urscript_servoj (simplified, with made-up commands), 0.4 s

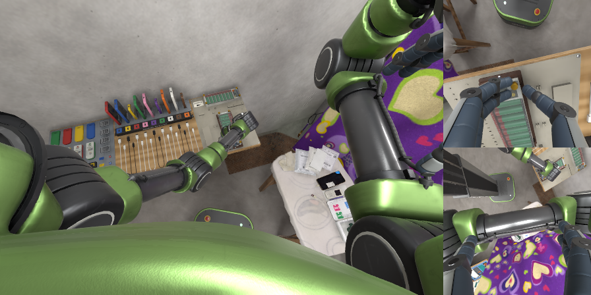R joints -3 76 130 -2 114 2, 271 -208 1622, 0 0 -100, 100 0 0, 126, tips 0 -75 146, 12 74 147, -12 74 147. L joints -29 24 54 -32 -102 -53, 521 43 911, 0 1 -100, -13 99 1, 16, tips 0 17 145, 12 -16 146, -12 -16 146. Torso joints 832. Base. Head 10 66. Camera 94 9 1814, 40 7 -91, 17 -99 0
right: servoj([-0.0562, 1.3323, 2.2627, -0.0392, 1.9916, 0.0274])
right: rq_move(0)
right: set_thumb([0.000, -0.075, 0.146])
right: set_index([0.012, 0.074, 0.147])
right: set_middle([-0.012, 0.074, 0.147])
left: servoj([-0.5098, 0.4127, 0.9435, -0.5648, -1.7851, -0.9296])
left: rq_move(224)
left: set_thumb([0.000, 0.017, 0.145])
left: set_index([0.012, -0.016, 0.146])
left: set_middle([-0.012, -0.016, 0.146])
set_torso([0.832])
set_base([0.000, 0.000, 0.0000])
set_head([0.1696, 1.1490])

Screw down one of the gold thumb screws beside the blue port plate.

right: servoj([-0.0569, 1.3333, 2.2636, -0.0398, 1.9897, 0.0275])
left: servoj([-0.3936, 0.5510, 0.7155, -0.0134, -1.9755, -0.0289])
left: rq_move(223)
set_head([0.1679, 1.1474])
